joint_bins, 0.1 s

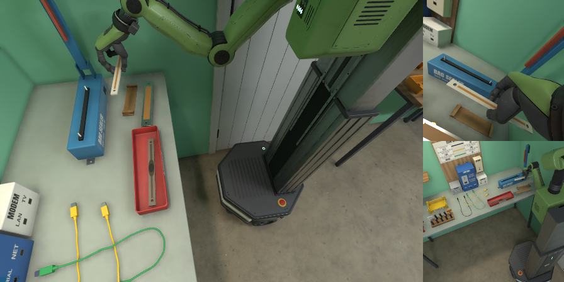R joints 34 0 96 -93 4, 626 -150 969, 0 5 -100, 100 -5 0, 16, tips 15 31 124, 24 62 125, 6 62 125, -10 38 59. Torso joints 728. Base. Camera 423 460 1419, -11 -53 -84, -99 15 4

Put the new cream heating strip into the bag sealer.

128 128 128 128 128 2 128 128 128 128 128 128 128 128 128 128 128 128 128 128 128 130
